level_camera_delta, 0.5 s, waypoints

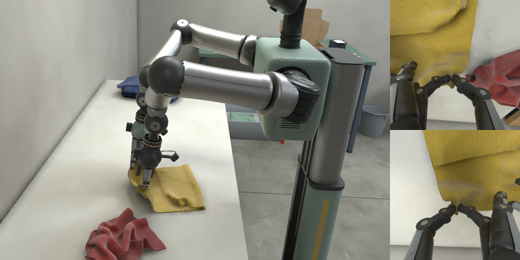R -186 729 1355, -15 99 -3, 18 -1 -98, 1, tips 0 -6 144, 23 83 143, 0 12 146, -23 84 142. L -136 735 1162, -16 99 -4, 10 -2 -99, 0, tips 0 2 144, 23 -79 145, 0 -16 145, -23 -80 144. Base. Camera 1625, 2 41 91, 100 -5 0

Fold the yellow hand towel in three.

R539479510498501508499t500524485i500505496m500462476r500495502 L535481505498502508499t500477484i500500500m500535480r500502500 B500500500
